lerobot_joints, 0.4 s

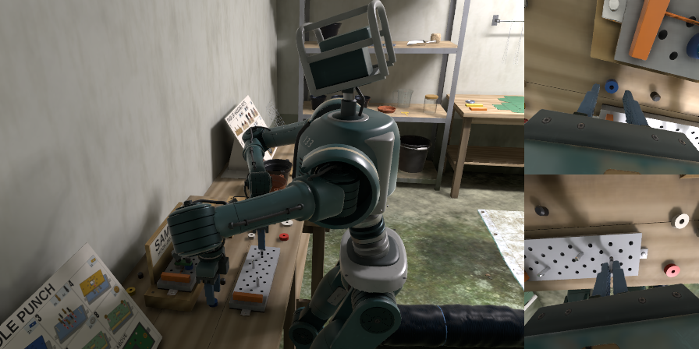R joints 73 22 -100 126 68 -87 97, 264 -38 68, 0 -1 -100, 16 -99 1, 7. L joints 93 42 -124 118 -105 62 -100, 359 170 36, 0 1 -100, -1 -100 -1, 43. Torso joints 416. Base. Camera 50 1036 781, 17 -90 -40, -98 -18 -2
{"right_j1.pos": 72.7, "right_j2.pos": 22.2, "right_j3.pos": -99.8, "right_j4.pos": 126.2, "right_j5.pos": 67.9, "right_j6.pos": -87.2, "right_j7.pos": 96.5, "right_grip.pos": 6, "left_j1.pos": 92.9, "left_j2.pos": 41.6, "left_j3.pos": -123.6, "left_j4.pos": 118.3, "left_j5.pos": -104.6, "left_j6.pos": 61.6, "left_j7.pos": -100.4, "left_grip.pos": 39, "t1.pos": 416.5, "forward.pos": 0.0, "left.pos": 0.0, "turn_left.pos": 0.0}

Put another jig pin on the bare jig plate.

{"right_j1.pos": 72.3, "right_j2.pos": 22.7, "right_j3.pos": -100.0, "right_j4.pos": 126.1, "right_j5.pos": 67.3, "right_j6.pos": -86.5, "right_j7.pos": 96.1, "right_grip.pos": 0, "left_j1.pos": 90.8, "left_j2.pos": 40.8, "left_j3.pos": -124.1, "left_j4.pos": 116.0, "left_j5.pos": -105.8, "left_j6.pos": 60.3, "left_j7.pos": -100.9, "left_grip.pos": 39, "t1.pos": 416.5, "forward.pos": 0.0, "left.pos": 0.0, "turn_left.pos": 0.0}
